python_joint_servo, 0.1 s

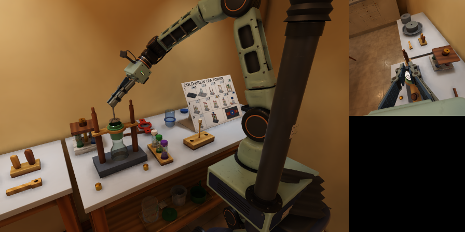R joints -8 15 11 103 52 57 80, 465 336 1032, 1 73 -68, 100 -1 0, 13. Torso joints 246. Base. Camera -260 537 1278, 76 -51 -40, -56 -83 -1
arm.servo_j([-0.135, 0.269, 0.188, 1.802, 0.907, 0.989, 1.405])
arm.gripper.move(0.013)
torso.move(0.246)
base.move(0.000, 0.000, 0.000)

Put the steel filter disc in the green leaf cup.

arm.servo_j([-0.134, 0.274, 0.189, 1.809, 0.912, 0.981, 1.394])
arm.gripper.move(0.000)
